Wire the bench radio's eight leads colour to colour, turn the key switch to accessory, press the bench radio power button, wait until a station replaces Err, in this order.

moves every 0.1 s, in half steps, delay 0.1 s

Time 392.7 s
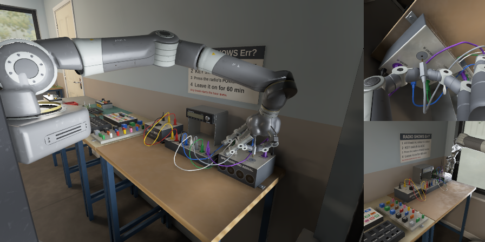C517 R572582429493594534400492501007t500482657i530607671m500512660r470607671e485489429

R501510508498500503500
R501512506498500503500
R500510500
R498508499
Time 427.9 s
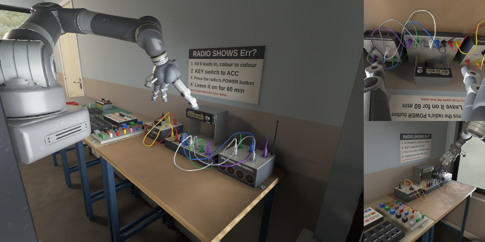C517 R497538451534588532431500573152t500407676i530625657m500590678r470623658e380463454

hold
hold
hold
hold
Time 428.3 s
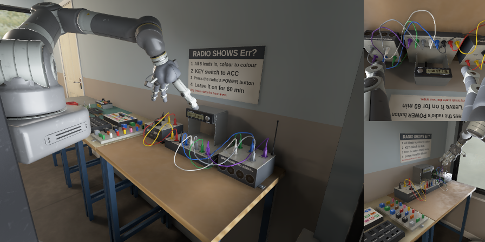C517 R497538451534588532431500573152t500407676i530625657m500590678r470623658e380463454

hold
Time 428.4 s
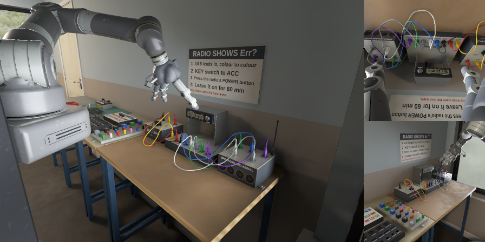C517 R497538451534588532431500573152t500407676i530625657m500590678r470623658e380463454

hold
hold
hold
hold
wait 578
done
